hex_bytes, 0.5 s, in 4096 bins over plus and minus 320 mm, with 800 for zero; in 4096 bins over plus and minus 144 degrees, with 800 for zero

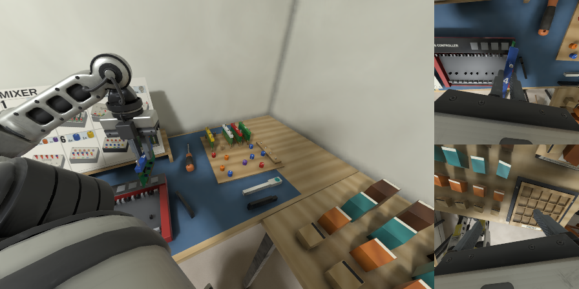R 476 207 -153, 0 100 0, 77 0 -64, 110. L -202 266 302, 1 100 -6, 99 0 12, 14. Base. Head 40 37. Camera 455, 0 61 80, 100 0 0

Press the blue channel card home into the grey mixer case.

8017FF8028008008000007FC7FC7FE800800800FF46CE7F5846800800
